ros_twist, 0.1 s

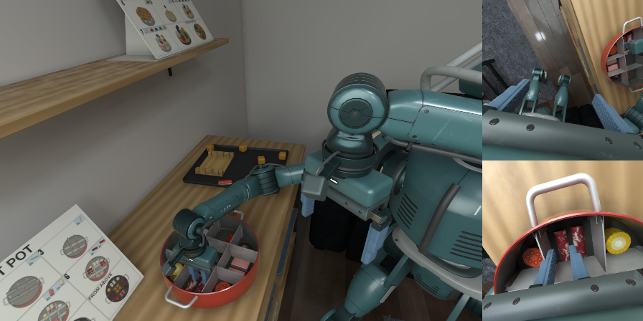R 564 -346 56, 0 1 -100, 55 -83 0, 24. L 413 -52 402, 0 0 -100, 0 -100 0, 110. Base. Camera 690 134 725, -44 -73 -52, -84 54 -6

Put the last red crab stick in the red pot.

right_twist: {linear: {x: -0.029, y: -0.030, z: 0.125}, angular: {x: 0.00, y: 0.00, z: 0.00}}
right_gripper: {position: 0.024}
left_twist: {linear: {x: 0.000, y: 0.000, z: 0.000}, angular: {x: 0.00, y: 0.00, z: 0.00}}
left_gripper: {position: 0.110}
cmd_vel: {linear: {x: 0.000, y: 0.000}, angular: {z: 0.00}}
